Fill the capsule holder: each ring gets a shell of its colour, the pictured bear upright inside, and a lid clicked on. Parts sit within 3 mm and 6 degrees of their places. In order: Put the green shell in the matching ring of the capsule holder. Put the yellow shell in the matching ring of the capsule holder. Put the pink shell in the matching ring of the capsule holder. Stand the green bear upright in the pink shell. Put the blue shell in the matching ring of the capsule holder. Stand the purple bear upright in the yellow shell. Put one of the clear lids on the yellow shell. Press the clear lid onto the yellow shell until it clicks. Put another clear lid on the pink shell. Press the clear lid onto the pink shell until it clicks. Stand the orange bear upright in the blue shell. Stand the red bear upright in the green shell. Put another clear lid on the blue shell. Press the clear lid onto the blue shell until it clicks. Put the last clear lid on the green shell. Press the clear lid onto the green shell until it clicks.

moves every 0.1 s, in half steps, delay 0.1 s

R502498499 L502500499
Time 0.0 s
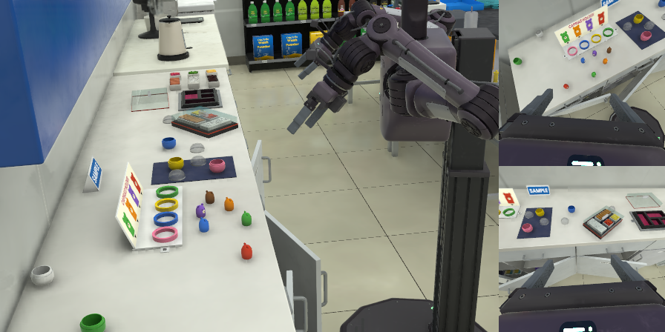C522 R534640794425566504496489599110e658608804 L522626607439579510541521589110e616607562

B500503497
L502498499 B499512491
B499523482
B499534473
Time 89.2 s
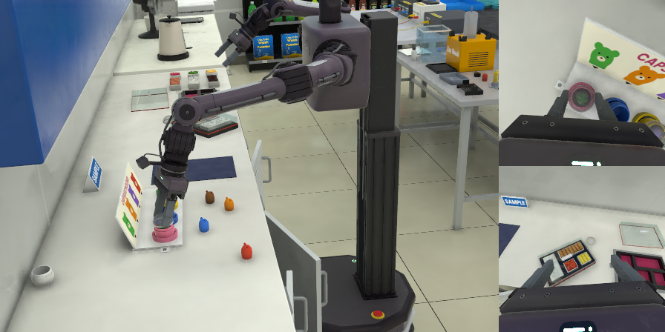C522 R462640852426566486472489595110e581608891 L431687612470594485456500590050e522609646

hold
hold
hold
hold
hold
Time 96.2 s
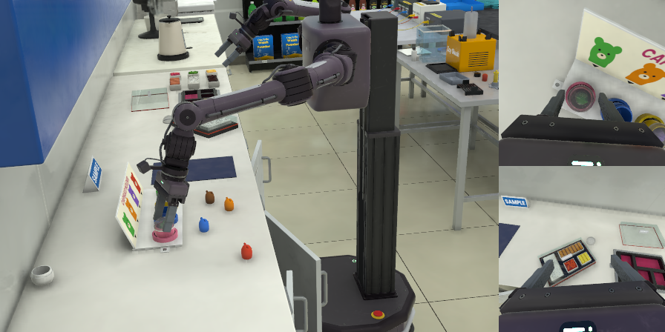C522 R463640852426566486472489595110e581608891 L431690612470594485456500590065e522610646

L503498501
hold
hold
hold
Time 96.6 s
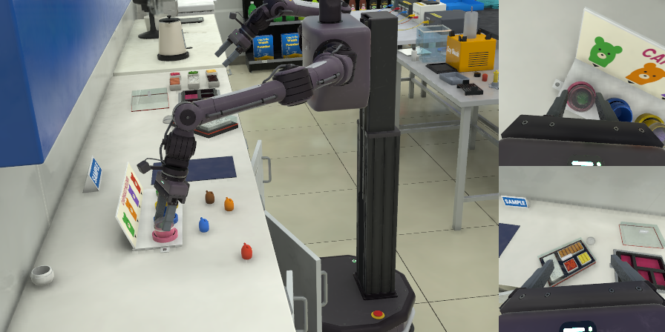C522 R463640852426566486472489595110e581608891 L431690612470594485456500590052e522610646

hold
L503498501498500501492
hold
hold
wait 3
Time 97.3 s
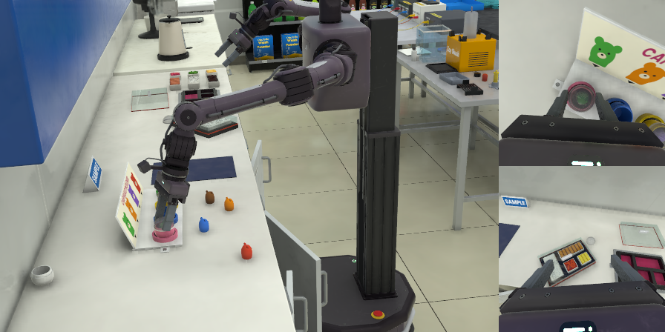C522 R463640852426566486472489595110e581608891 L432690612470594485456501590052e522610645

L503496501
L503494501
L503494501500498500500
L503498501
L502500499501498502500
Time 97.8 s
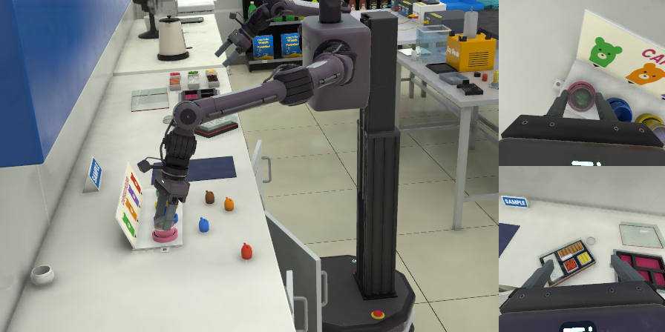C522 R463640852426566486472489595110e581608891 L432689612470594484455501589052e522610645

L502502499
L503500501500498500512
hold
hold
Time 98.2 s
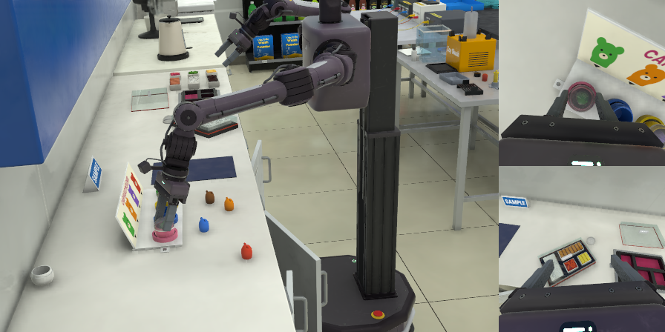C522 R463640852426566486472489595110e581608891 L432690612470594484454500589052e522610645

hold
hold
hold
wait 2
L503484501
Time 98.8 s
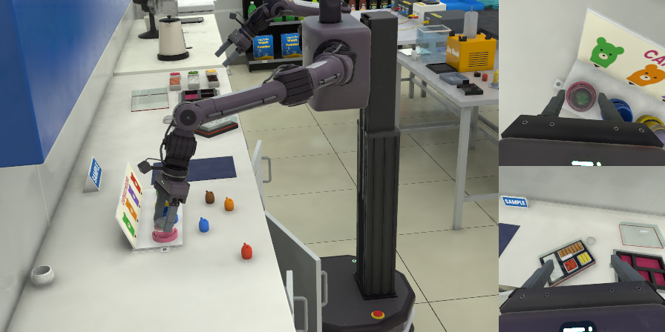C522 R463640852426566486472489595110e581608891 L432690612470594484454500589064e522610645

L504464503
L504440509499502503500e510472497
L505422520499504503500
L512422541497504504500
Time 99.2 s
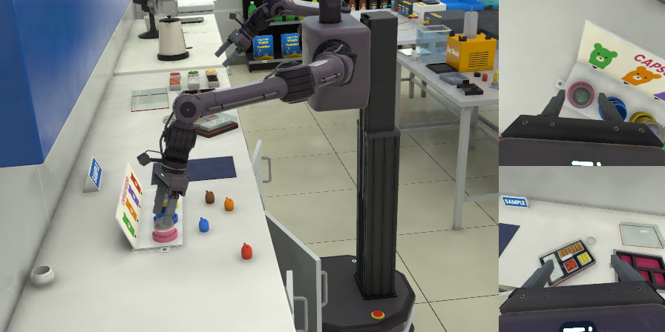C522 R462640852426566486472489595110e581608891 L432683613469594484454500589064e524607645

L514432560498506505500
L514450564498506505500
L514466560498506505500
L512480546498506505500
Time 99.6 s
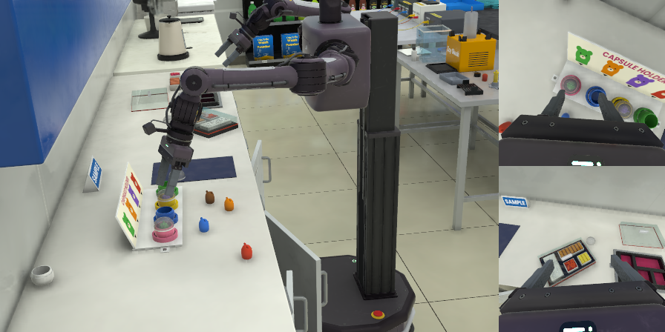C522 R463640852426566486472489595110e581608891 L434668624465592484458500591064e532603642

L507490528
L504496513
hold
hold
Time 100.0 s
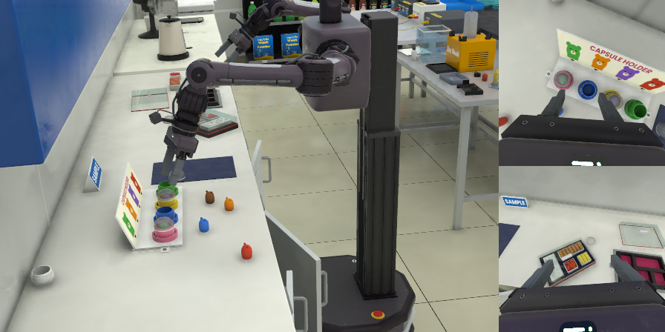C522 R463640852426566486472489595110e581608891 L436665631463591484460500592064e535604640

hold
hold
B500501501
B498508507
B495521519
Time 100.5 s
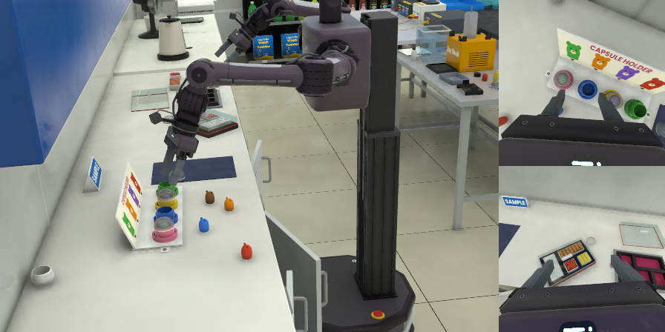C522 R462640851426566486472489595110e581608891 L436665630463591484460500592064e535604640

B492534531
B489545540
L507504487501500502500 B487551546
B486552547
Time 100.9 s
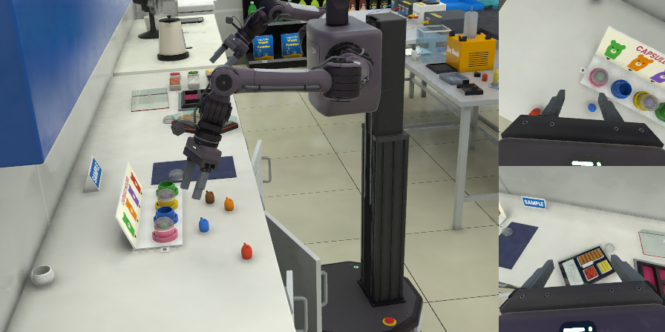C522 R460640824428566478462489592110e575608878 L456666601465591480451500587064e551604624

B488547543
B490537534
B493525523
L495494512 B497511511
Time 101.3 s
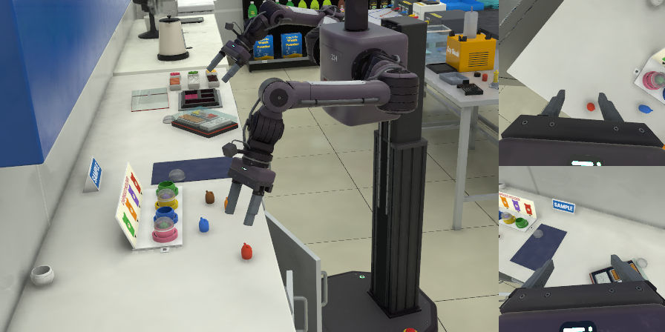C522 R462639790431566470451488587110e568608857 L485666568467591476441499581064e578604603

hold
hold
hold
hold
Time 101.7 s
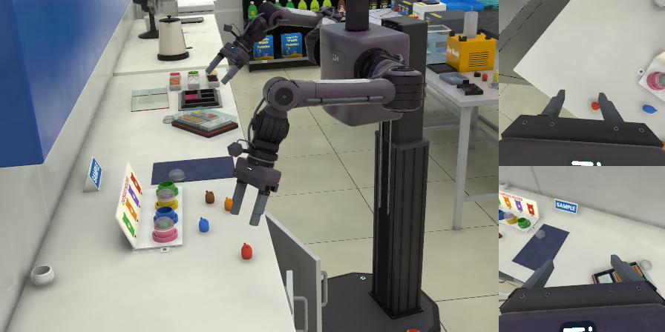C522 R460640790432566469451489586110e568608855 L486665569467591475440500580064e581604600

hold
hold
hold
hold
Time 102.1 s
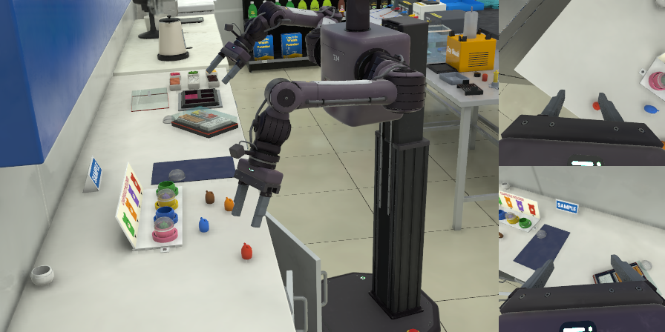C522 R461639788431566469450489586110e567608855 L487666567467591476440500580064e582604600

hold
L499500521
L495504543
L490510570501500497500
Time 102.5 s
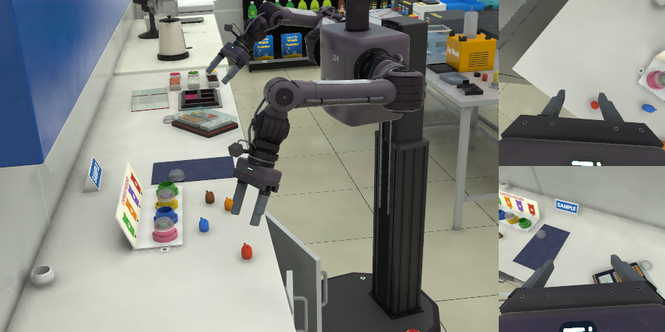C522 R461640789431566469450489586110e567608855 L487666569467591475440500580064e582604600

L486514592503502496475
L482514603
L483514605502500499500
L484514606501500497500e460488509
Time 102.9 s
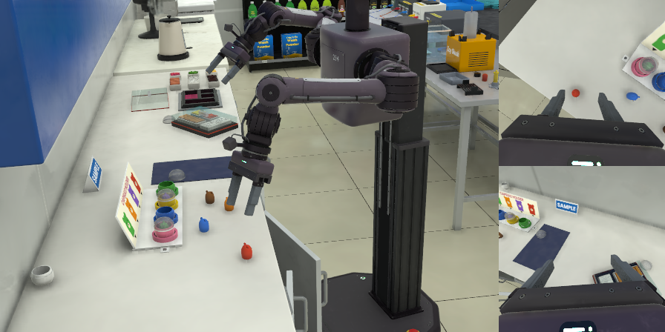C522 R461640789431566469450489586110e567608855 L483669590469592477441500580058e579604600

L484514606503502496500e453482513
L483514605e448476517
L483516605e445474521
L483514605504500498500e437474527
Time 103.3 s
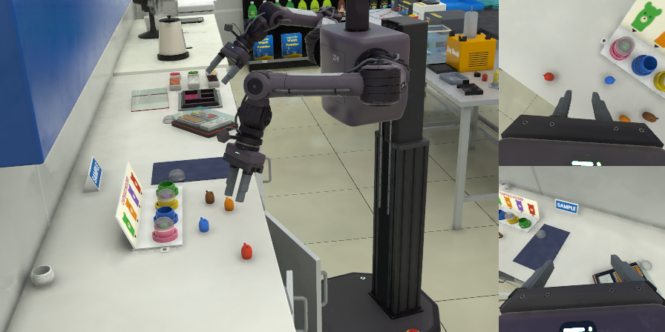C522 R461640789431566469450489586110e567608855 L479673614470593478441500581039e569600603

L485514604e434472533
L484518602501502497500e431480537
L485522599501502497500e430492539
L485528590504500498500e437500539
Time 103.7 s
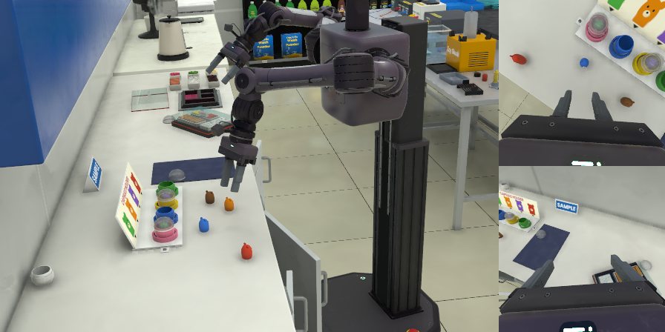C522 R461640789431566469450489586110e567608855 L475677637472594479442501581039e555595610

L489532572504500498500e445508534
L496530545
L497524521
L501514506
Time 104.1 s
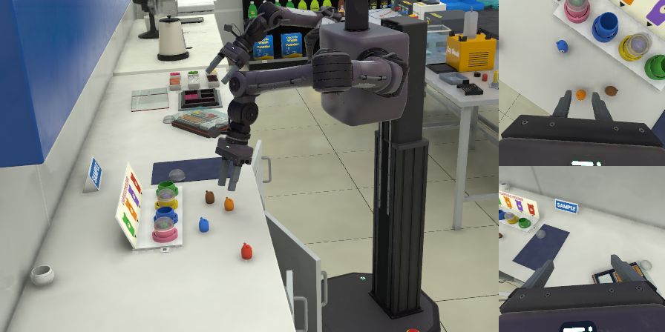C522 R461640789431566469450489586110e567608855 L472683651473594480441500581039e544596617

hold
hold
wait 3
L503500496
L502500495
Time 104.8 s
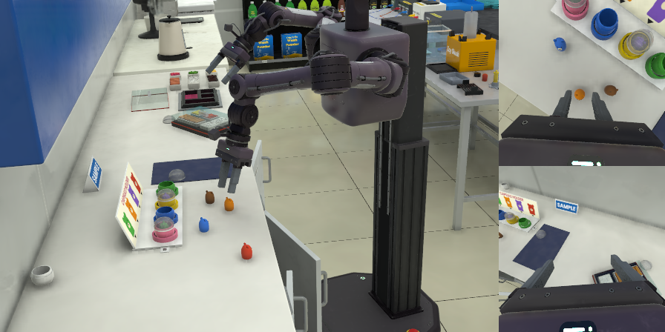C522 R461640789431566469450489586110e568608855 L472685651473594481442500581039e543597617

L503500496
hold
hold
L504516498500502500500
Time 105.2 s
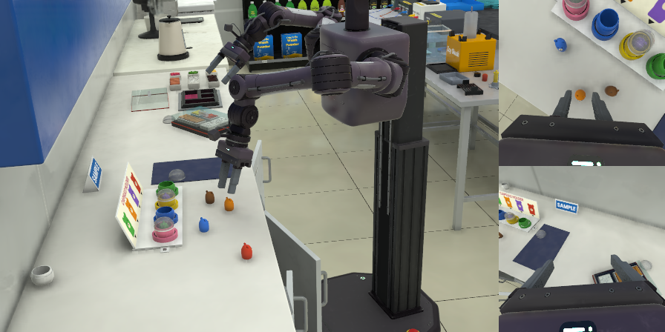C522 R461640789431566469450489586110e568608855 L472685651473594481442500581039e543597617

L505530497
L503530496
L501522497
L504512498
